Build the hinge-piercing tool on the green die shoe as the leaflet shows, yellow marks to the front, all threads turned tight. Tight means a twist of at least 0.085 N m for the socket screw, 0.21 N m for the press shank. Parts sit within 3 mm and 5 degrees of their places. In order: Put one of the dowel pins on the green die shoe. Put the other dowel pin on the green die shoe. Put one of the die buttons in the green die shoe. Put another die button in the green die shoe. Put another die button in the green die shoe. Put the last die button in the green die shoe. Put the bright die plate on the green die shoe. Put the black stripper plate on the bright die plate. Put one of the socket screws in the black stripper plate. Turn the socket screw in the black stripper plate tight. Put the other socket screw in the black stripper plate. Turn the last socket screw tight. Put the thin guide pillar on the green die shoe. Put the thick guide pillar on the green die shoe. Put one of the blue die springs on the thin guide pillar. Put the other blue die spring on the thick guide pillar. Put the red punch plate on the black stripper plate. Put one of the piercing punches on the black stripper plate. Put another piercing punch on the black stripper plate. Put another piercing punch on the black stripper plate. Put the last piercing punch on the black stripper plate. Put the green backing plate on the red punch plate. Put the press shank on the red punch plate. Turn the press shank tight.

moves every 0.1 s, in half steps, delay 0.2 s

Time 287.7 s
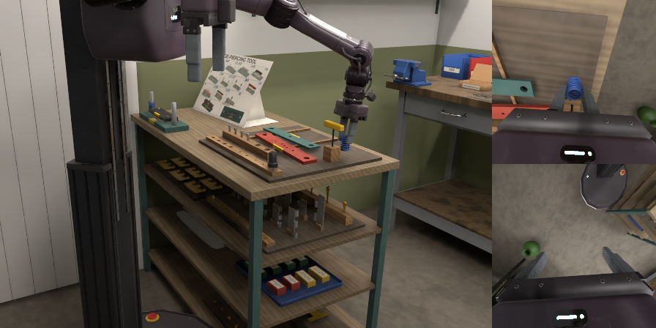C519 R480538464500600500527500596110e406454460 L579619655488599494551500414030e519513665

L395480563498440500500
L393484560500436500500
L394484557500436500500
L392484558498434500500
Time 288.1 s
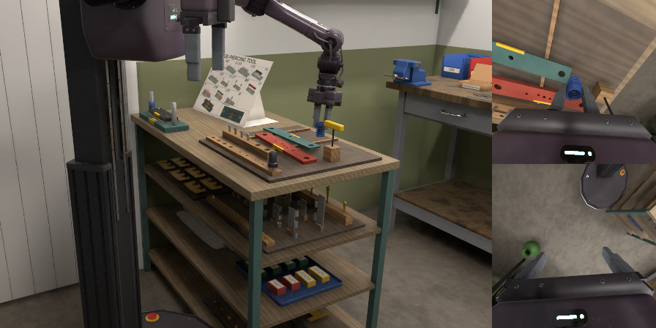C519 R480538465500600500527500596110e406454460 L558613670492599489579500438030e496506689

L393484560498434500500
L395484559498438500500
L393484560500442502500e398462521
L393484560500446502500e396468512
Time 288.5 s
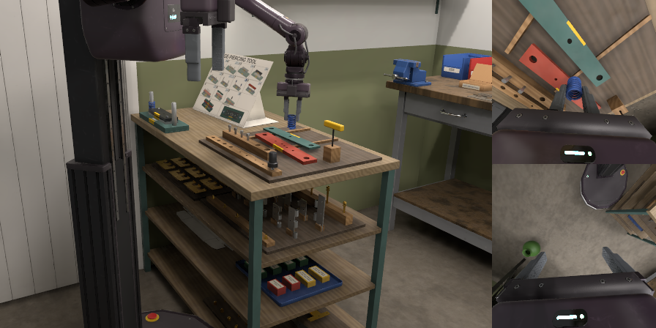C519 R480537465500600500527500596110e407454460 L535610684498599486599499484030e472496699

L395484559498448500500
L393484562500450500500
L393484562500452500500
L395484561500446500500e405476481
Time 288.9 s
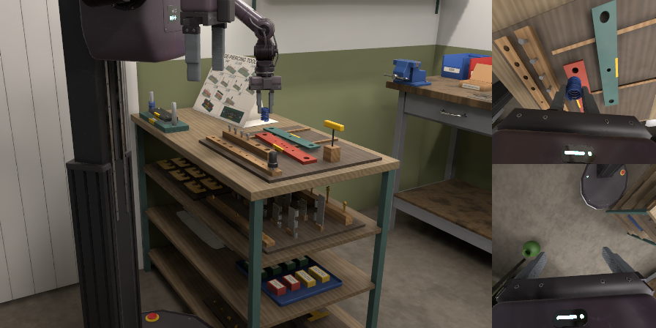C519 R480538465500600500527500596110e407454460 L511607697503599486597500525030e449488700

L395484561500438500500
L393484562500428500500
L394484563500422500500
L393486562500422500500e432484464
